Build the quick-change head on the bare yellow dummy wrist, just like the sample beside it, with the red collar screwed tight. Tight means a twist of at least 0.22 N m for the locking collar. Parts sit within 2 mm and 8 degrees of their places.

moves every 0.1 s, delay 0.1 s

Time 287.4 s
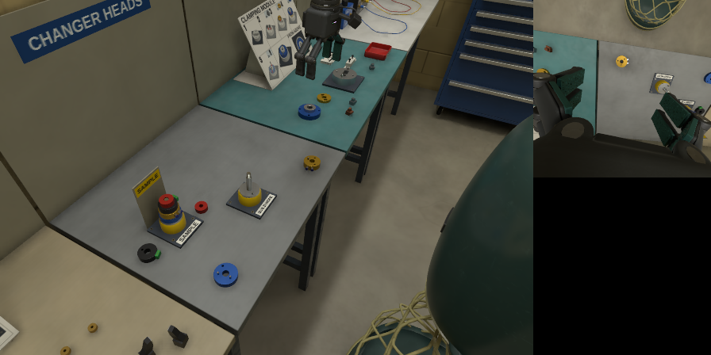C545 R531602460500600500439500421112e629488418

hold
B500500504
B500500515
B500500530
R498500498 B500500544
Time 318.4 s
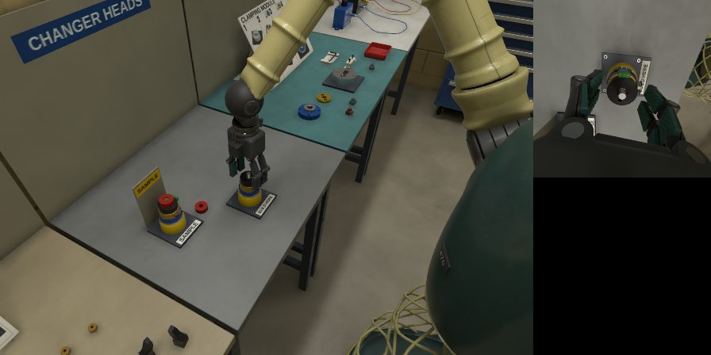C545 R485659421499600500577500436068e562514452

R485478496
R473483492500501499500
R463493489500502499492
R457508488500502500500
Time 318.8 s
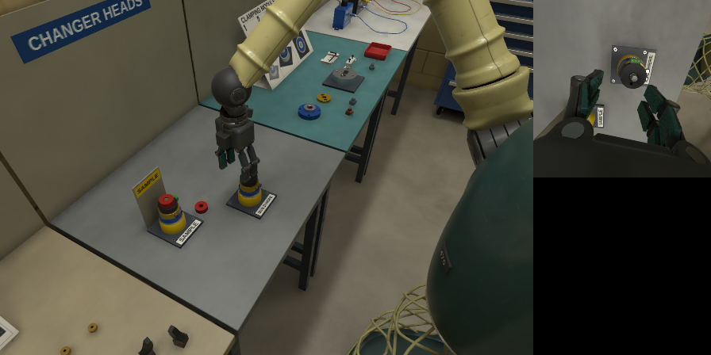C545 R477650419500600500576500435068e563514453

R457520488
R461531489500501501500
R465536491500502501500
R473533492
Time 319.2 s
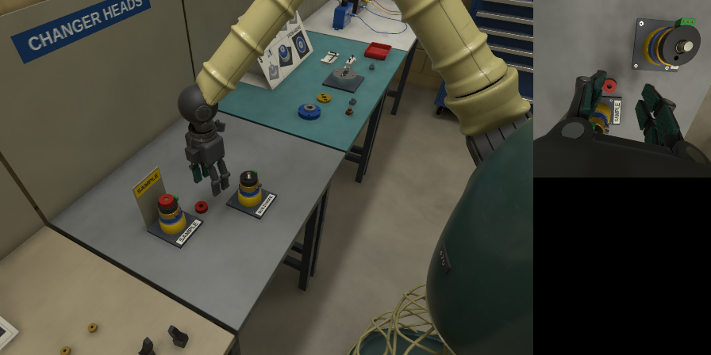C545 R459660415500600500574500433060e547522446

R480527493
R490519496e485514498
R497512499
R499506500
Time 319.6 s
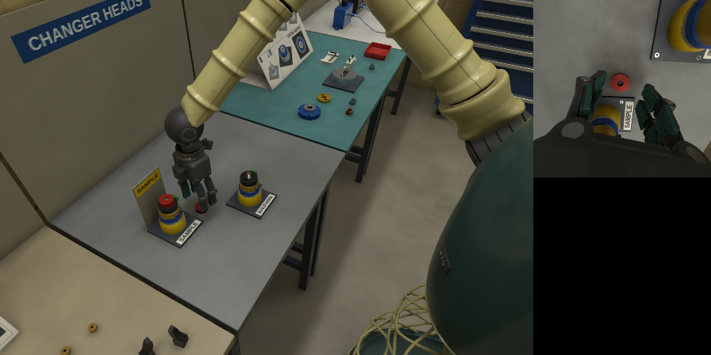C545 R452670413500600500574500432060e535531443

R500503500
R500501499500501500500
hold
R501500501
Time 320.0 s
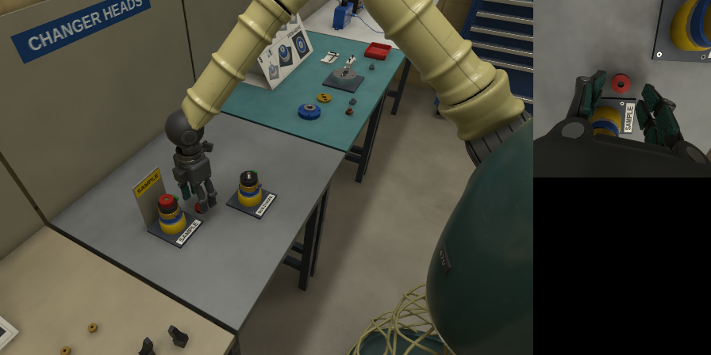C545 R452672412500600500573500432060e534532443

hold
hold
hold
R500501500
R500504501500500500490
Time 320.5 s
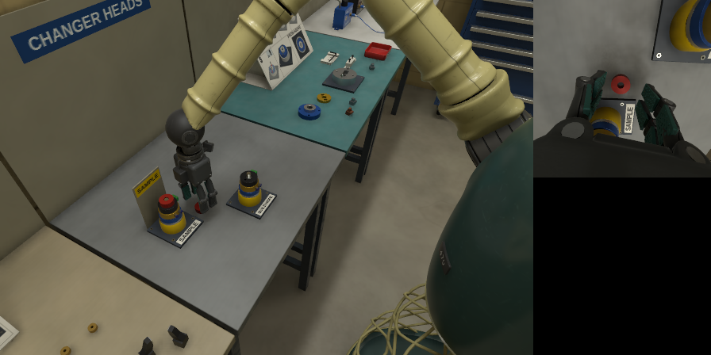C545 R452672413500600500573500432060e534532443

R500508501
R499512501
R500513501
R500513501
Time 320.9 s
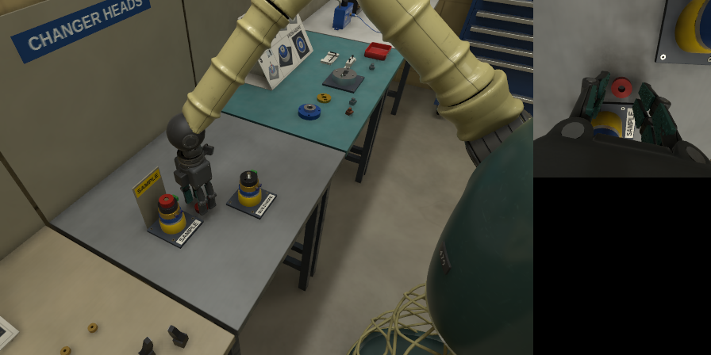C545 R452676413500600500573500432050e533533443

R500509500
R500505500
hold
R501501499
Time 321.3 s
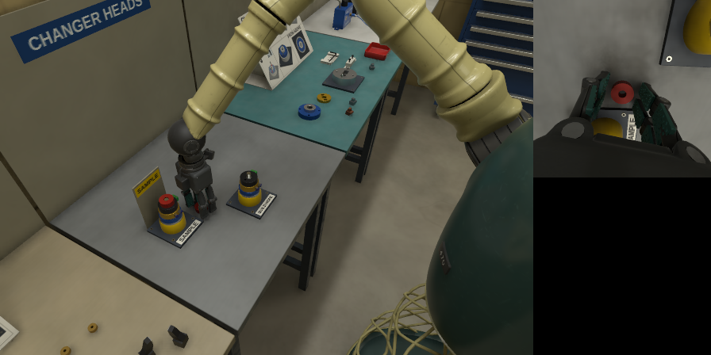C545 R452679414500600500573500432050e531536442

R500500499500500500472
hold
hold
hold
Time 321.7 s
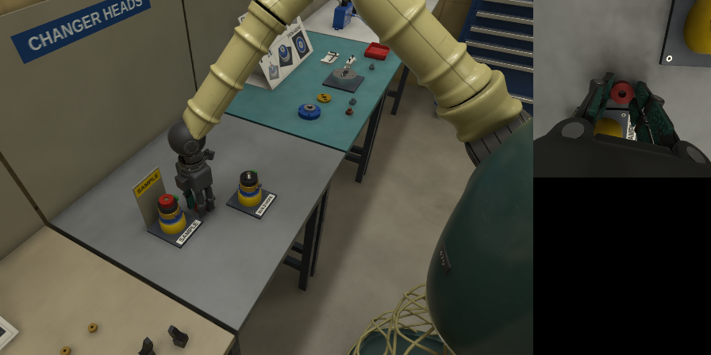C545 R452679414500600500573500432033e531536442

hold
R500500500
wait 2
R501495500500499500500
R502488500500497500500
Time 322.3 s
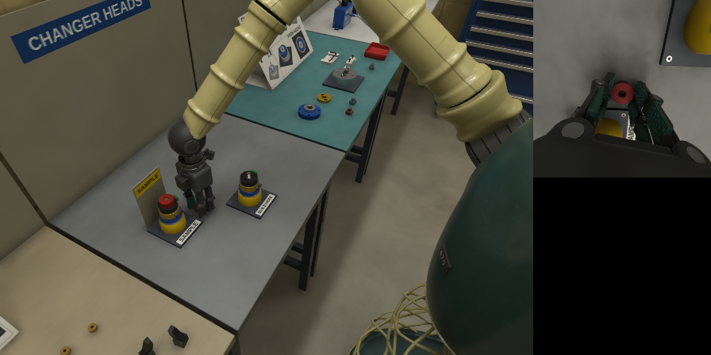C545 R452679414500600500573500432033e531536442

R506478501500490500500
R511470502500481500500
R518465503500471500500
R523464505500463500500e534492537
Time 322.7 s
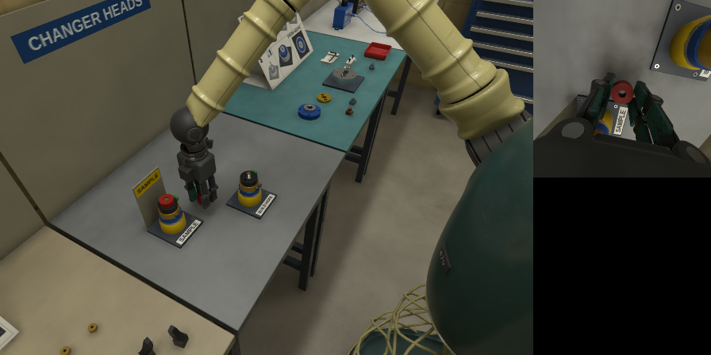C545 R455669414500600500586500448033e536532446

R525463506499458499500
R527464507499456499500
R530469507500456499500
R533476507500456499500
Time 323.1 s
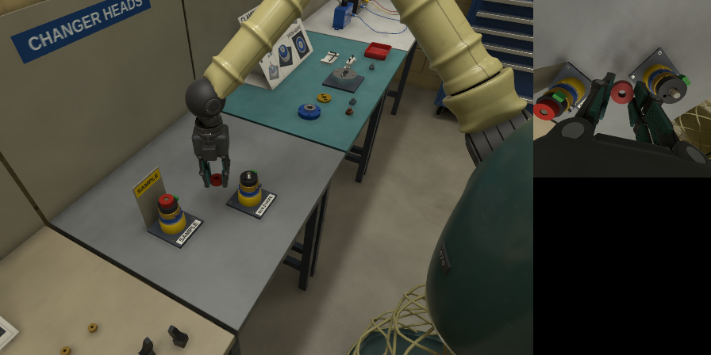C545 R467654417500600499600500508033e552529463

R535484508500457499500
R535492509500461499500e530512536
R529498507500469499500e523513529
R521502504500478499500
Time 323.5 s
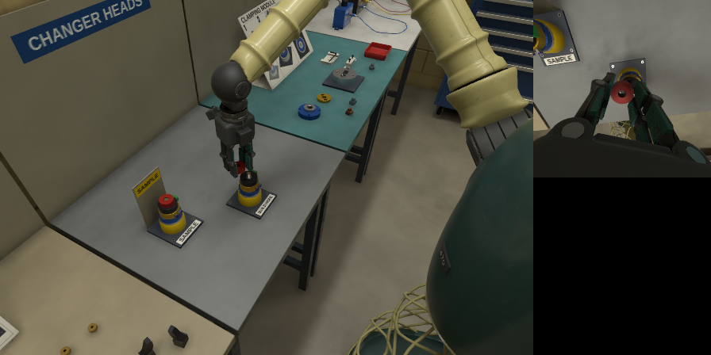C545 R481648421500600500577500563033e566531478

R511505501500488499500
R504506500
R501505500
R501503500
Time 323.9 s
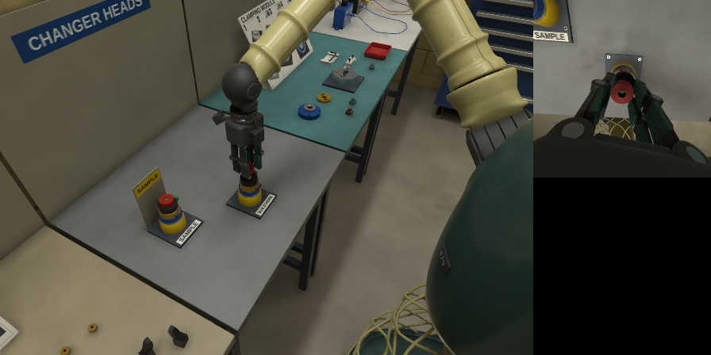C545 R485650421501600500567500574033e570535483

hold
R500500499
hold
hold
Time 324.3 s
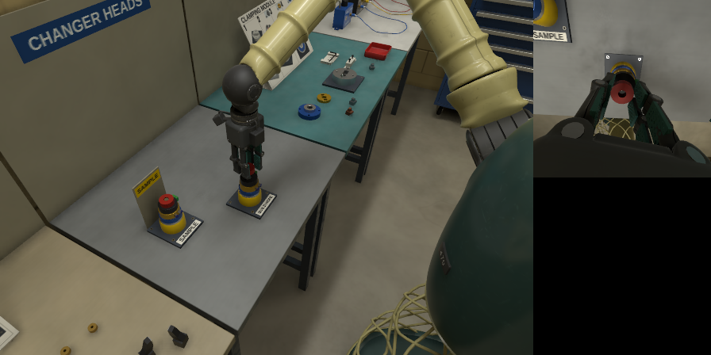C545 R485651422501600500567500574033e570535483

R500500499
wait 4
R501500500
R501501500
R501503501
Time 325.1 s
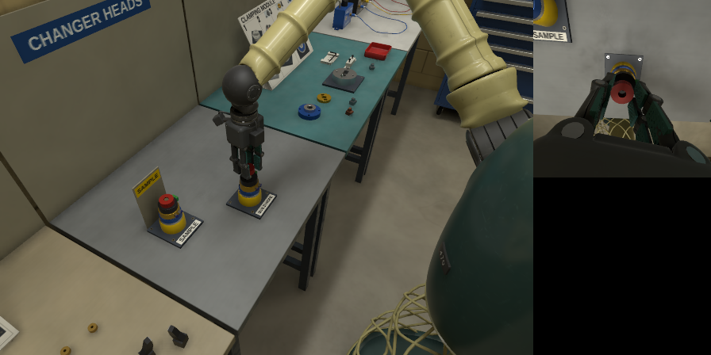C545 R485651421501600500567500574033e570535483

R501504501
R501504500
R500505500
R500505499
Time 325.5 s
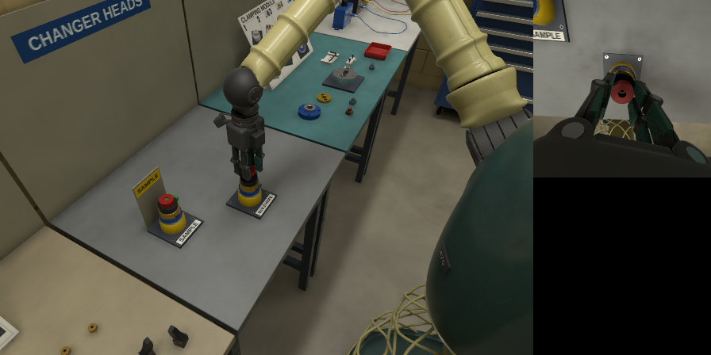C545 R486653422501600500567500574033e569535484

R500505499
R500504500
hold
R500502499
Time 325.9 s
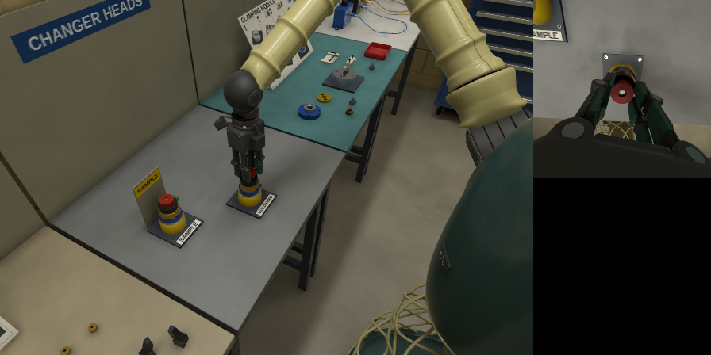C545 R486654422501600500567500574033e568536483

hold
hold
R500502499500522500500
R500502499500545500500e497481481
R500502498500555500500
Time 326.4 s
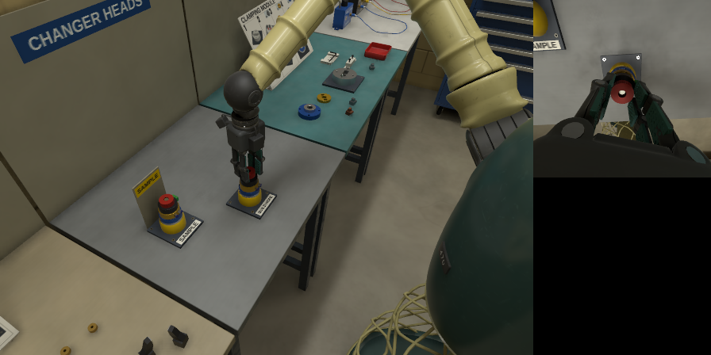C545 R486654422501600500581500558033e568534482

R500502499501556500500e497474471
R500502499501557500500
R500502499501557500500
R500502499501556500500
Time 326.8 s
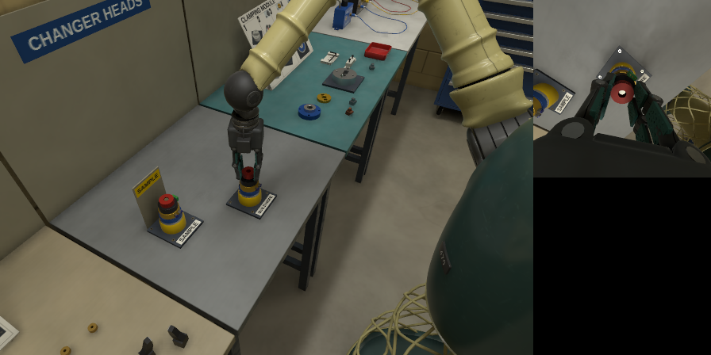C545 R486654422500600499598500479033e567523470

R500502499501556500500e494475458
R501502499501556500500
R501502498501556500500
R501503498501557500500
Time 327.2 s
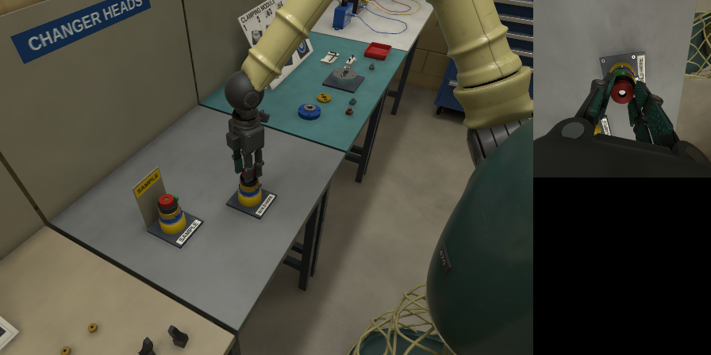C545 R486654422499600499560500420033e566512453

R501503499501557499500
R501503499500556499500
R501503498500556500500e490489451
R501502498501556500500
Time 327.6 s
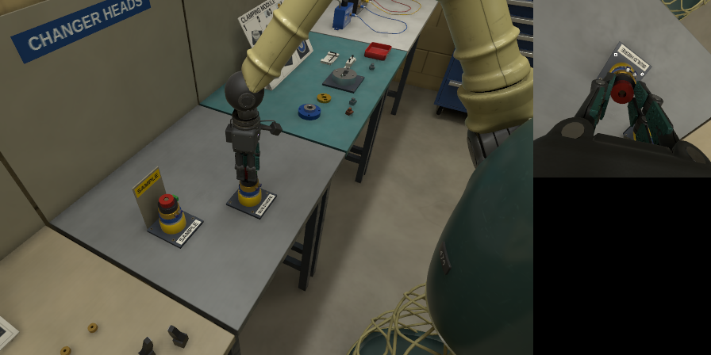C545 R486654422499600499472499404033e562505432

R501502498501556499500
R501502498500556499500
R501502499500557499500e489500453
R501502498501557499500
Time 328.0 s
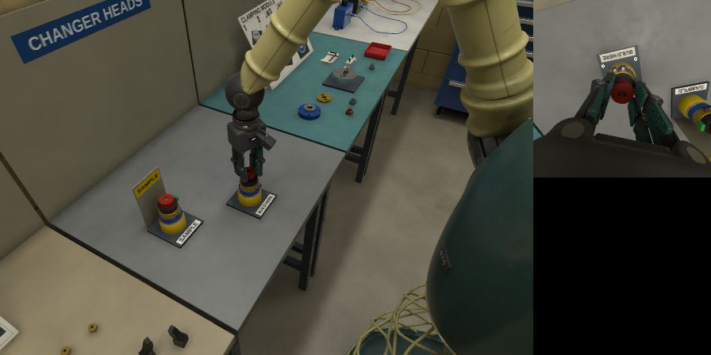C545 R486654422499600500410499456033e559502411

R501502498501556499500
R501502498501556499500e488508452
R501502498500552499500
R501502499500533499500
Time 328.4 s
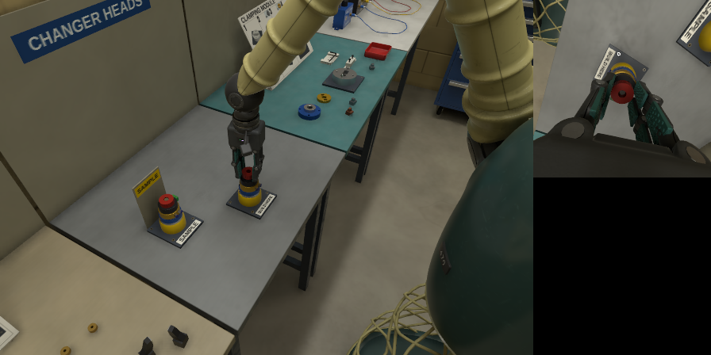C545 R486655422499600500404499526033e555503392

R500502498500513499500
hold
hold
R500500498500499500519
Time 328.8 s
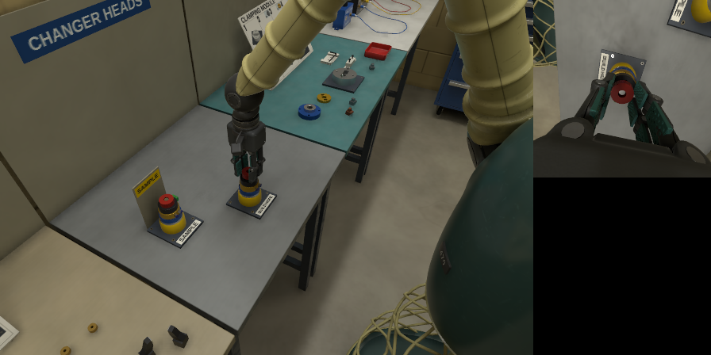C545 R486655422500600501416499554033e553504384

R500499498500494500500
R500498498500475499500
R501498501500455499500
R501499502499445500500
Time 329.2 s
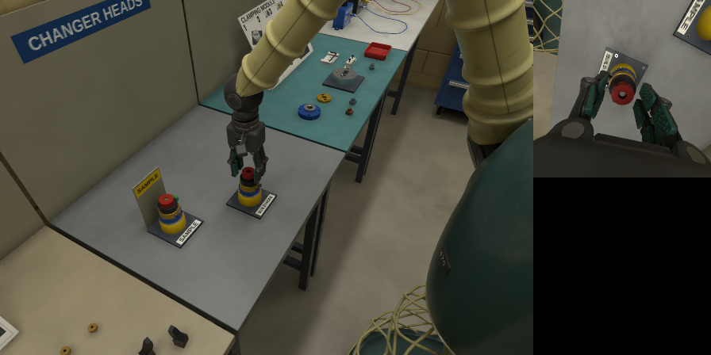C545 R486654421500600501405500530052e554504387

R500500501499443500500
R500500499500443500500
R500500499500443500500e509501551
R500500499499443500500
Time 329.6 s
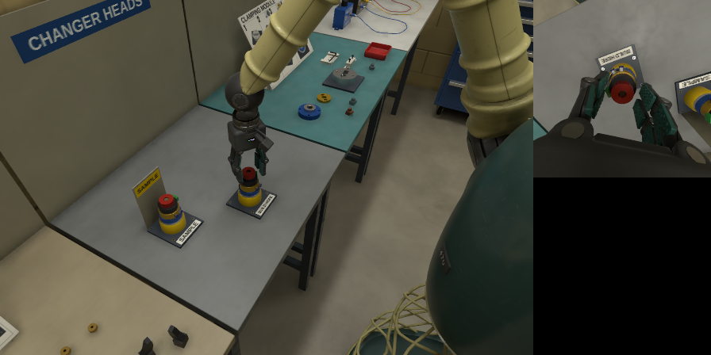C545 R486654422500600501414500448052e558501407

R500500501499444500500
R500500500500444500500
R500500498500443500500
R500500499500443500500e508515552
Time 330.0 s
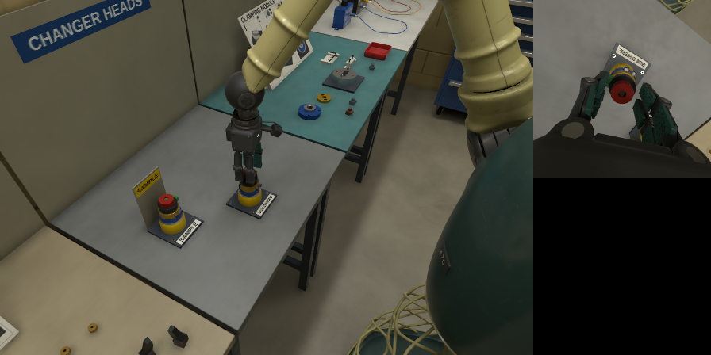C545 R486654422499600500482500402052e562504429

R500500500499444500500
R500500501499444500500
R500500499500443500500
R500500498500443500500e505526546
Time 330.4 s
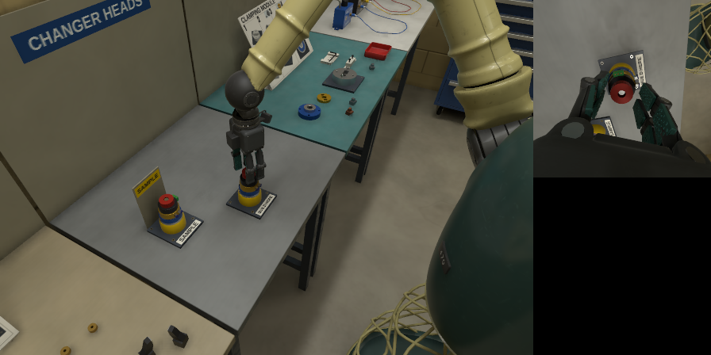C545 R486654422500600499562500422052e566511451

R500500499500444500500
R500500501500444500500
R500500500500443500500e503530539
R500499499499443500500
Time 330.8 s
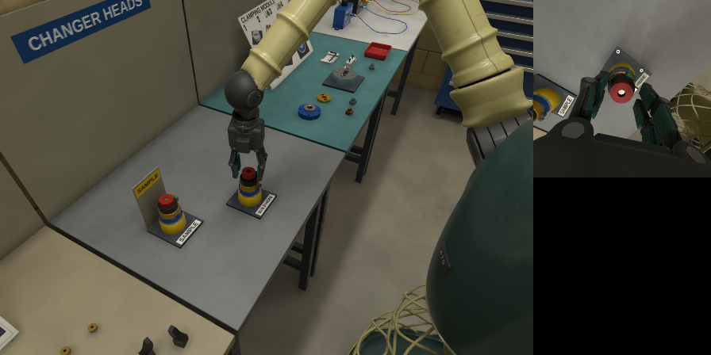C545 R486654422500600500600500495052e568522469

R500500499499443500500
R500501500500443500500
R500500499500444500500e501526524
R500500499500444500500
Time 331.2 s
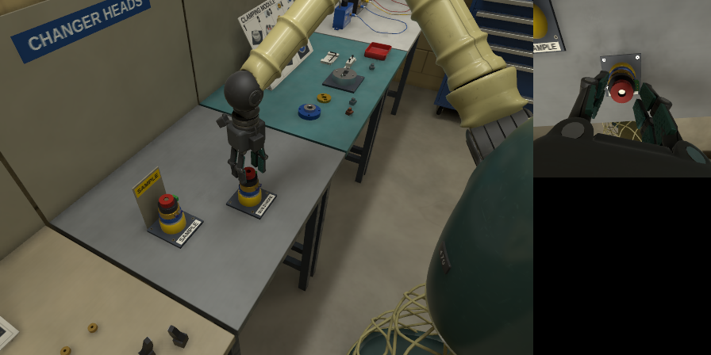C545 R486654422500600500569500572052e569534482

R500500500500445500500
R500500499500446500500e500522517
R500499499499448500470
R501500500500464499500
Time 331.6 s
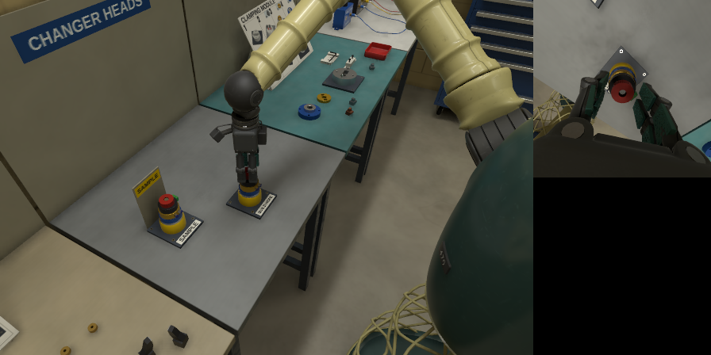C545 R486654422500600500495500600052e569544491

R500500499500485500500
R500500498500497500500
hold
hold
R500500498500523500500
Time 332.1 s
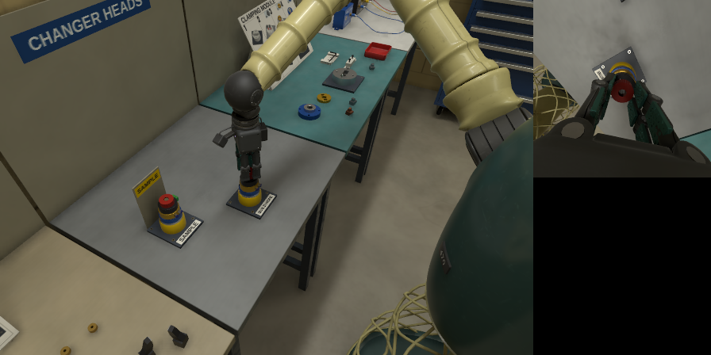C545 R486654422500600501473500596032e569547493

R500500498500546500500e499486489
R500500498500555500500
R500500498500555500500
R500501498500555500500e499478481
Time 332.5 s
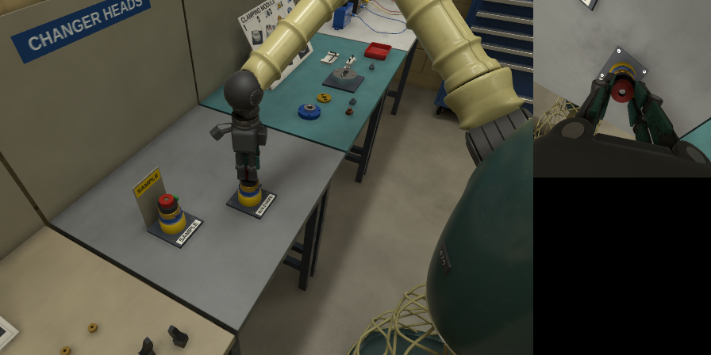C545 R486654422501600500525500597032e569542489

R500501498500555500500
R500501499500556500500e498476477
R500501499501557500500
R500501499501558500500e497473470
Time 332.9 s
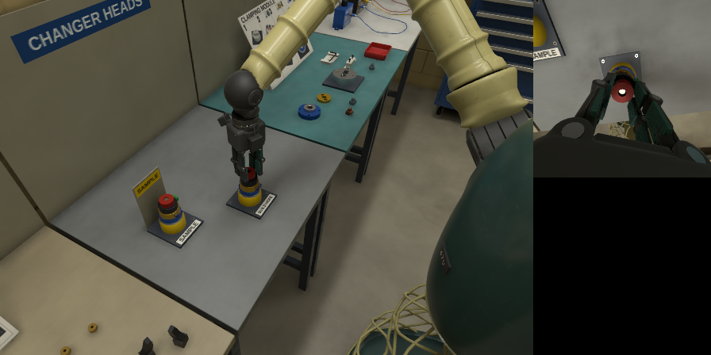C545 R486654422500600499588500548032e569532480

R501501499501558500500
R501501499500558500500
R501501499500557499500
R501501499501557499500e494473456
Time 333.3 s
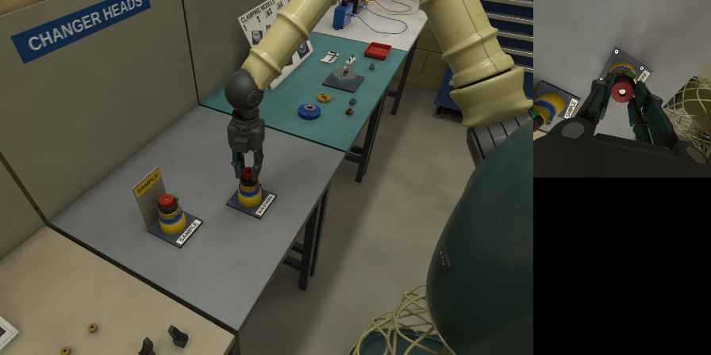C545 R486654422499600499594500465032e568520467

R501501499501557499500
R501501499501558499500
R501501499501558499500
R501501499501558499500
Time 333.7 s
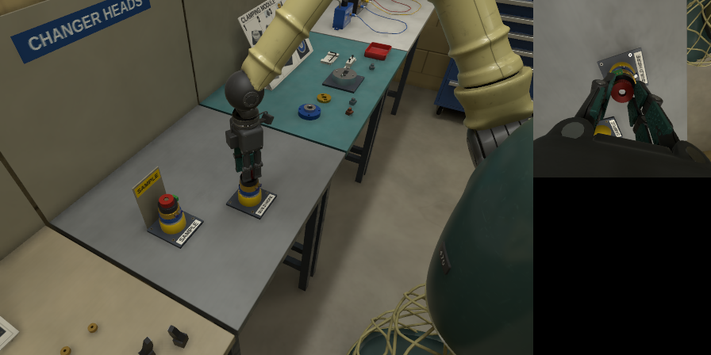C545 R486654422499600499546499411032e565510447

R502501499501557500500e492485450
R502501499501557500500
R501501498500557499500
R501501498500558499500
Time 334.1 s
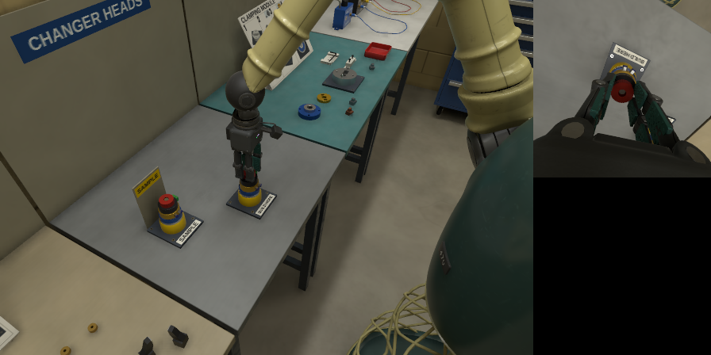C545 R486654422499600500453499412032e562503427

R501501499501558499500
R501501498501557499500
R501501498501557499500e489503448
R501501498501557499500
